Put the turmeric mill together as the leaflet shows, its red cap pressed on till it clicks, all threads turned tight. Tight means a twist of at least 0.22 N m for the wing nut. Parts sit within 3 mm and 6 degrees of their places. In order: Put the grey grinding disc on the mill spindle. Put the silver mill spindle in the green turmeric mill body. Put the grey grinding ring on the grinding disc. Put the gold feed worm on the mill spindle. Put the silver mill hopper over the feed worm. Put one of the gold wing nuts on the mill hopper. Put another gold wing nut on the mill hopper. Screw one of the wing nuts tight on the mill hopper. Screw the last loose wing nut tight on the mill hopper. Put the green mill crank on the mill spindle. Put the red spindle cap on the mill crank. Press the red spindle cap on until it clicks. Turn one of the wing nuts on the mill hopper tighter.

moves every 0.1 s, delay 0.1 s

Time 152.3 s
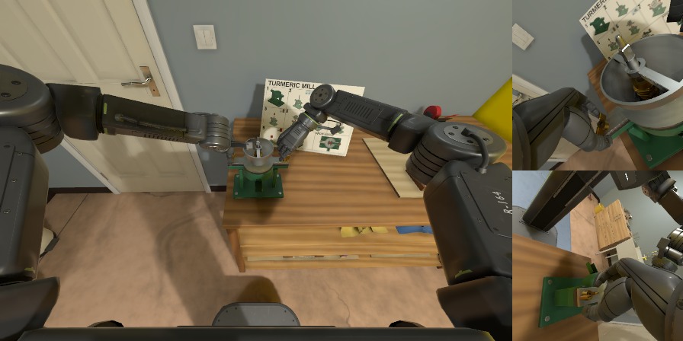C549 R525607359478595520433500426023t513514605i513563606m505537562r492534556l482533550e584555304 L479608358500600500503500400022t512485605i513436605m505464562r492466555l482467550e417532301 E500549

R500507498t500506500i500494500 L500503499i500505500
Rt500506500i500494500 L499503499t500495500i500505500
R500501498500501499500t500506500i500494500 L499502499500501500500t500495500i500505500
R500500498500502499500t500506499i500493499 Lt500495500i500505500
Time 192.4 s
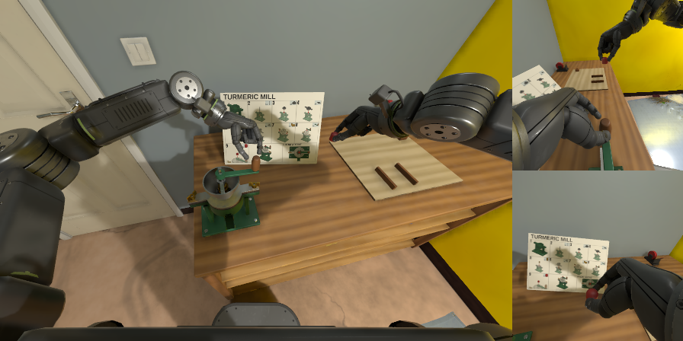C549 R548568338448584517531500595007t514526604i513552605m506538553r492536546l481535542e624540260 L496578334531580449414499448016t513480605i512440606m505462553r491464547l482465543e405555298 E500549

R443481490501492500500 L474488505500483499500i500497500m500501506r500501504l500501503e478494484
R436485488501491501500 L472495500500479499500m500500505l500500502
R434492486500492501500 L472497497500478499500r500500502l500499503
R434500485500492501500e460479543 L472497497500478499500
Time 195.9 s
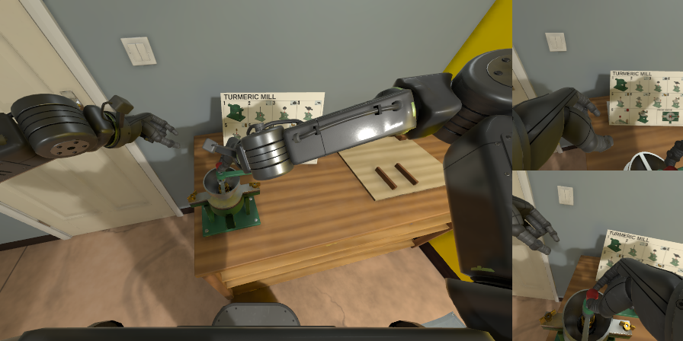C549 R478582326445583503503498600007t513526604i513552605m506538553r492536546l481535542e576530304 L450570337561576523535500406024t513486605i512436606m505464562r492466555l482466549e374549254 E500549

R501505499
R501506499
R500507499
R500507499e498502501
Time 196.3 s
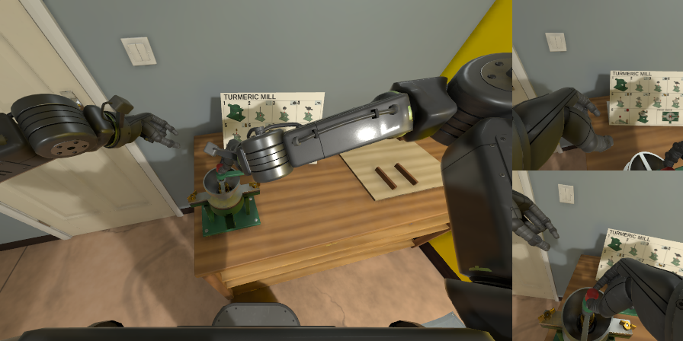C549 R479584326445583503502498600006t513526604i513552605m506538553r492536546l481535542e576531305 L450570337561576523535500406024t513486605i512436606m505464562r492466555l482466549e374549254 E500549

Re499502501
hold
hold
hold
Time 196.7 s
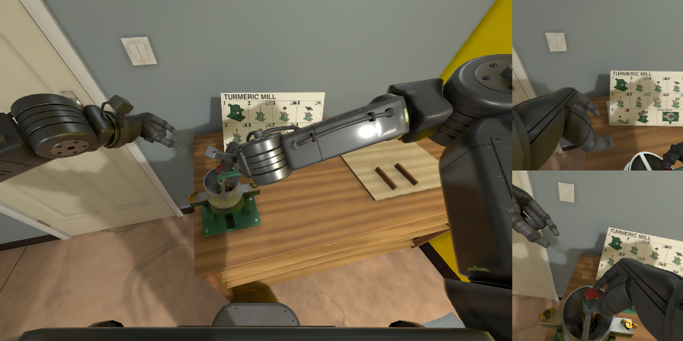C549 R478585326445583503502498600006t513526604i513552605m506538553r492536546l481535542e575531305 L450570337561576523535500406024t513486605i512436606m505464562r492466555l482466549e375549255 E500549

R501500499t500513496i502487496
Rt500504499i501496499
Rt500499500i500501500
R501498499t500499500i500501500
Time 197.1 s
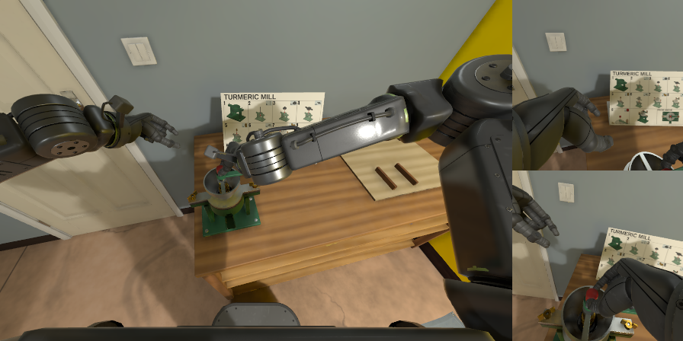C549 R478585326445584503502498600008t513525604i513553605m506538553r492536546l481535542e575531305 L450570337561576523535500406024t513486605i512436606m505464562r492466555l482466549e374549254 E500549

R502491499t500498500i500502500
R504482498501500500500t500498500i500502500
R504477498504497498500t500494500i500505500m500500501r500499501l500500501
R504477498507493496500t500494500i500506500m500499505r500497503l500499503e505484492
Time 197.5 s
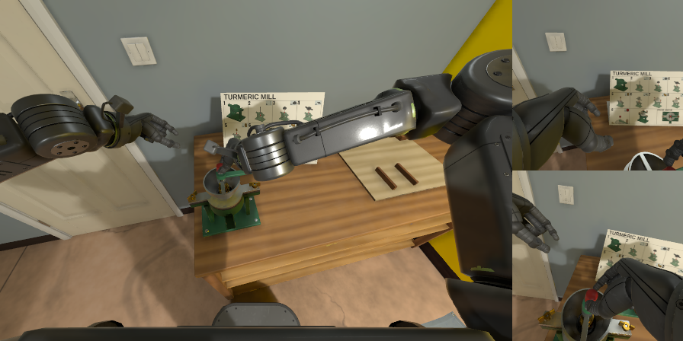C549 R479581326445584503502498600011t513523605i513555605m506538553r492536546l481535542e576530304 L450570337561576523535500406024t513486605i512436606m505464562r492466555l482466549e374549254 E500549

R501484498510490493500m500500505r500499504l501498505e502484493
R499490498512487491500m500500505r500499503l500499503
R497493498514486490500m500500505r500500505l501499504
R497494498514485490500i500501500l501499503
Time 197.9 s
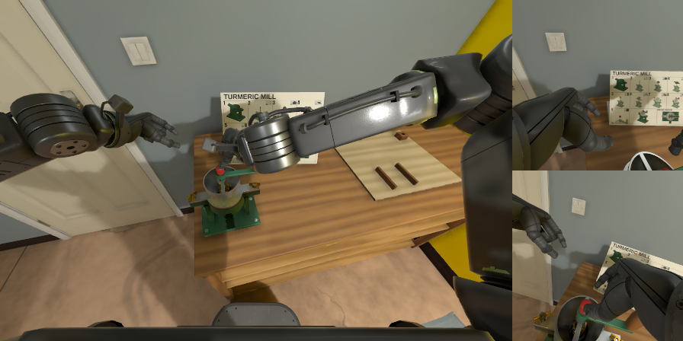C549 R479576326452587507489485598019t513517605i513561605m506537559r492534550l482534546e577524302 L450570337561576523535500406024t513486605i512436606m505464562r492466555l482466549e374549254 E500549

R498495498514485490500r500500504
R498495498514485490500
R498496498512487491500l500500501
R499497498510490493500
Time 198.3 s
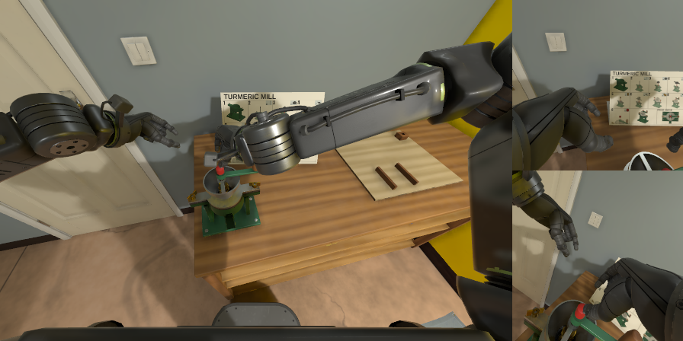C549 R478574326461591515468471590020t513517605i513562605m506537562r492534555l482533549e576520300 L450570337561576523535500406024t513486605i512436606m505464562r492466555l482466549e374549254 E500549

R500498498506494496500m500500501
hold
hold
hold
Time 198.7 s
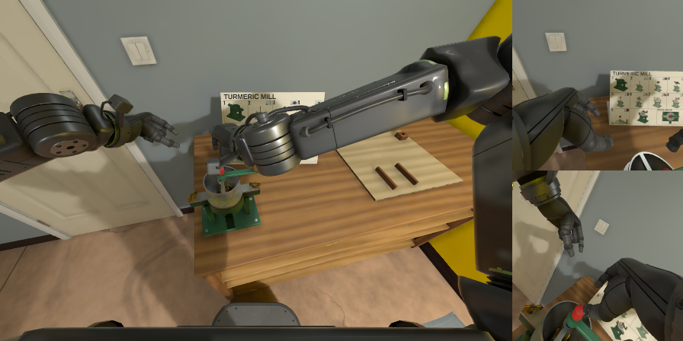C549 R478573326465592519460467586020t513517605i513562605m506537563r492534555l482533550e576519300 L450570337561576523535500406024t513486605i512436606m505464562r492466555l482466549e374549254 E500549

Rt503502500i500503500
Rt524514498i500519499m499499513r500499506l500500501
Rt541531488i503537493m498524538r499505527l500500512
Rt541547473i506546483m497568537r495539545l493518534
Rt518554463i507540478m499586513r495577529l485553532
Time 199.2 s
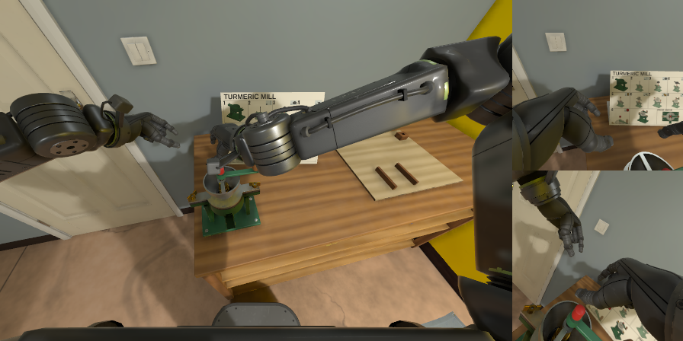C549 R478573326465592519460467586019t544534600i514588603m504544589r490534571l482532557e576519300 L450570337561576523535500406024t513486605i512436606m505464562r492466555l482466549e374549254 E500549

Rt493546466i507522484m500568490r495579504l484565513
Rt489526480i505510491l488554490
Rt494509493i502500501m500507494l495524486
Rt499494505i495481515m500484509r500497501l499507494
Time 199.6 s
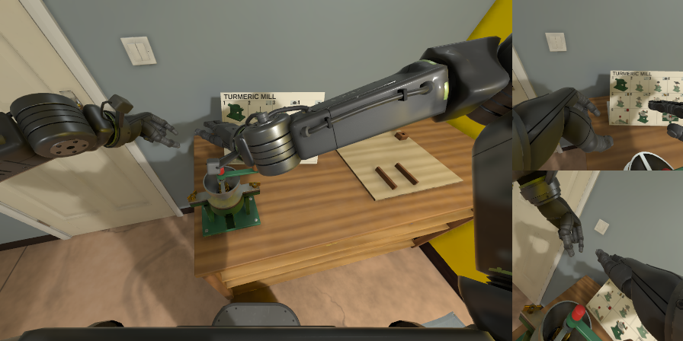C549 R478573326465592519460467586023t550585563i522618584m503624591r486616588l466598577e576519300 L450570337561576523535500406024t513486605i512436606m505464562r492466555l482466549e374549254 E500549

Rt495481511i491454524m500444513r502459514l502484510
Rt484470510i494433519m501419486r505425496l510449509
Rt474462501i498440506m502432465r505428469l515435484
Rt476468495m502466463r503457455l512450468
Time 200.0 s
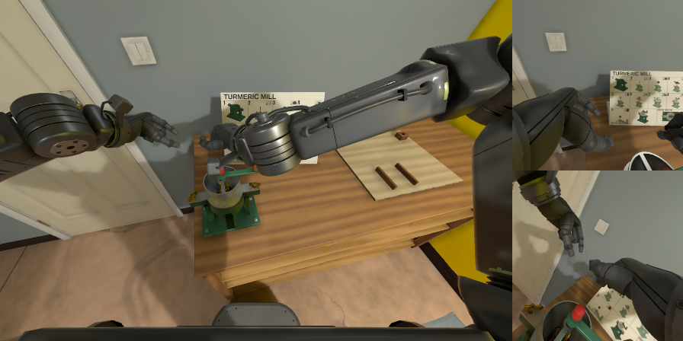C549 R478573326465592519460467586000t540565574i514567608m504554595r490559596l471567588e576519300 L450570337561576523535500406024t513486605i512436606m505464562r492466555l482466549e374549254 E500549

Rt484480495i500486497l508481467
Rt491491498i500499500m500498494l503498484
Rt495496497m500500495
R500505499i500501500m500500496l500500498e497501502
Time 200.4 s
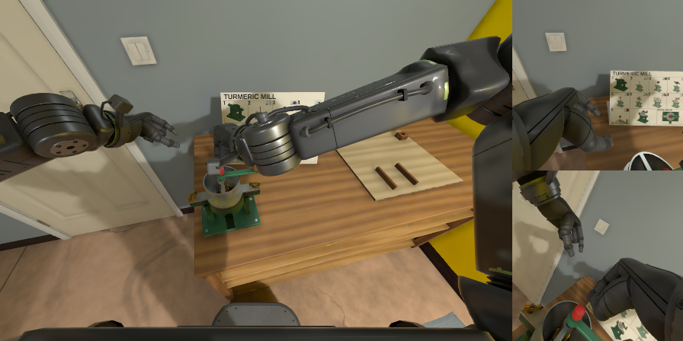C549 R478573326465592519460467586000t521538571i515541605m505536566r491534556l481533552e576519300 L450570337561576523535500406024t513486605i512436606m505464562r492466555l482466549e374549254 E500549

R500515499t499499499i500498499
R500521498t498499498
R501521498i500499500
R501516498
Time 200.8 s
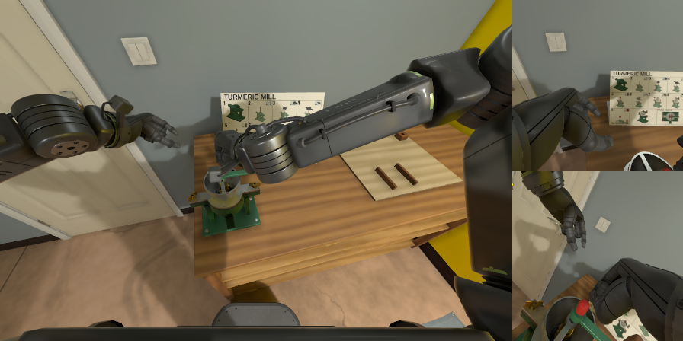C549 R478579326465592519460467586000t519537568i515540604m505537562r492534556l481533550e575521301 L450570337561576523535500406024t513486605i512436606m505464562r492466555l482466549e374549254 E500549

R500512499500500499500
R500509499
hold
R501503498
